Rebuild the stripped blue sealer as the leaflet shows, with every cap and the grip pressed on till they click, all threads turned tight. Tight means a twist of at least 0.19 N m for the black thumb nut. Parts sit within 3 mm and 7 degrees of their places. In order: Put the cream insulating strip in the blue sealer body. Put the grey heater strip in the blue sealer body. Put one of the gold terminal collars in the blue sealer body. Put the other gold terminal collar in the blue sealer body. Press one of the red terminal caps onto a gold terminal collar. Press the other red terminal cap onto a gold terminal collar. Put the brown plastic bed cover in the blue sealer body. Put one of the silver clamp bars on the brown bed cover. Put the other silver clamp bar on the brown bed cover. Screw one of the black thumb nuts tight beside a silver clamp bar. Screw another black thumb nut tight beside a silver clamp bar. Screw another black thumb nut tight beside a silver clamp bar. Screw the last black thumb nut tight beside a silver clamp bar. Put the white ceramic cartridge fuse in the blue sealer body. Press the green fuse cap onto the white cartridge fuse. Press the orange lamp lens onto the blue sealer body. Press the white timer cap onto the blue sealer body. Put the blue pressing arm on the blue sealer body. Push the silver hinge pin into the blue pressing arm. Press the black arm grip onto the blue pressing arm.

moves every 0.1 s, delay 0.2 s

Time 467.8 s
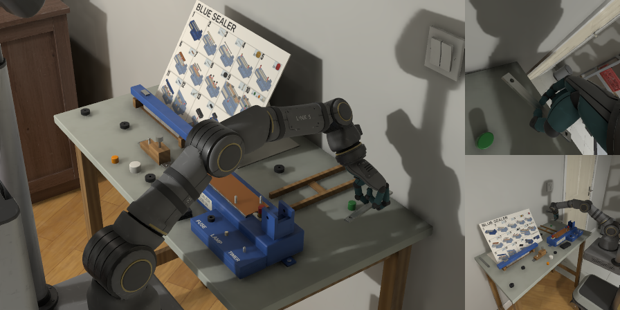C532 R574741575500600500575500434004t515525591i516547592m505538552e494684541

R483475509500476500500
R480478510500476500500
R478481512500477500500
R475483513500477501500
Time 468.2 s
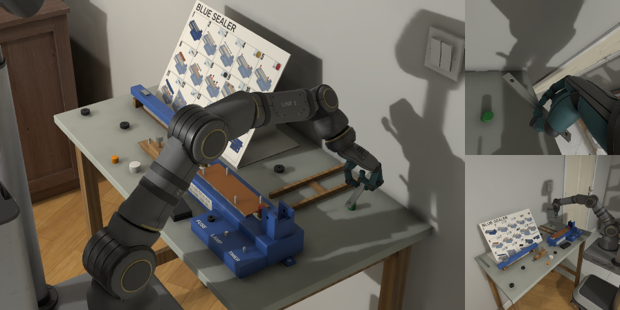C532 R569731578500600500590500457004t515525591i516547592m505538552e487673536

R472486514500477501500
R469490516500476501500
R467493517501476500500
R464496518501476500500
